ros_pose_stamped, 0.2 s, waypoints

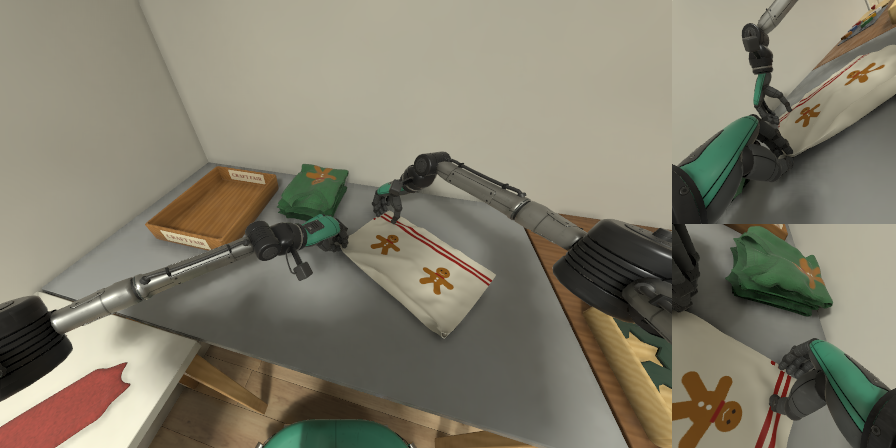R 658 -155 19, -10 -7 -99, 77 63 -12, 40, tips 15 19 124, 21 74 125, 4 75 125, -13 76 122, -27 77 110. L 536 -10 22, 25 -36 -90, -55 71 -43, 0, tips 16 -41 124, 21 -56 126, 4 -56 125, -13 -50 122, -28 -53 110. Base. Head 0 36. Camera 149 0 482, 71 0 -70, 0 -100 0
right_pose: {position: {x: 0.6576, y: -0.1554, z: 0.0187}, orientation: {x: -0.428, y: -0.902, z: 0.055, w: 0.030}}
right_gripper: {position: 0.0403}
right_thumb: {thumb_x: 0.0149, thumb_y: 0.0193, thumb_z: 0.1243}
right_index: {index_x: 0.0214, index_y: 0.0742, index_z: 0.1254}
right_middle: {middle_x: 0.0042, middle_y: 0.0750, middle_z: 0.1252}
right_ring: {ring_x: -0.0128, ring_y: 0.0755, ring_z: 0.1219}
right_little: {little_x: -0.0272, little_y: 0.0771, little_z: 0.1096}
left_pose: {position: {x: 0.5355, y: -0.0102, z: 0.0220}, orientation: {x: -0.315, y: 0.923, z: -0.214, w: 0.063}}
left_gripper: {position: 0.0000}
left_thumb: {thumb_x: 0.0155, thumb_y: -0.0412, thumb_z: 0.1240}
left_index: {index_x: 0.0213, index_y: -0.0561, index_z: 0.1259}
left_middle: {middle_x: 0.0039, middle_y: -0.0562, middle_z: 0.1249}
left_ring: {ring_x: -0.0128, ring_y: -0.0504, ring_z: 0.1216}
left_little: {little_x: -0.0280, little_y: -0.0526, little_z: 0.1096}
base: {forward: 0.0000, left: 0.0000, turn_left: 0.000}
head: {pan: -0.001, tilt: 0.630}

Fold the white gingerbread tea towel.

right_pose: {position: {x: 0.6576, y: -0.1555, z: 0.0174}, orientation: {x: -0.428, y: -0.902, z: 0.056, w: 0.030}}
right_gripper: {position: 0.0406}
right_thumb: {thumb_x: 0.0150, thumb_y: 0.0188, thumb_z: 0.1242}
right_index: {index_x: 0.0204, index_y: 0.0752, index_z: 0.1254}
right_middle: {middle_x: 0.0043, middle_y: 0.0749, middle_z: 0.1252}
right_ring: {ring_x: -0.0129, ring_y: 0.0758, ring_z: 0.1219}
right_little: {little_x: -0.0270, little_y: 0.0778, little_z: 0.1096}
left_pose: {position: {x: 0.5354, y: -0.0097, z: 0.0212}, orientation: {x: -0.315, y: 0.923, z: -0.214, w: 0.062}}
left_gripper: {position: 0.0002}
left_thumb: {thumb_x: 0.0158, thumb_y: -0.0433, thumb_z: 0.1233}
left_index: {index_x: 0.0210, index_y: -0.0530, index_z: 0.1249}
left_middle: {middle_x: 0.0040, middle_y: -0.0555, middle_z: 0.1246}
left_ring: {ring_x: -0.0128, ring_y: -0.0503, ring_z: 0.1216}
left_little: {little_x: -0.0279, little_y: -0.0526, little_z: 0.1096}
base: {forward: 0.0001, left: 0.0000, turn_left: 0.001}
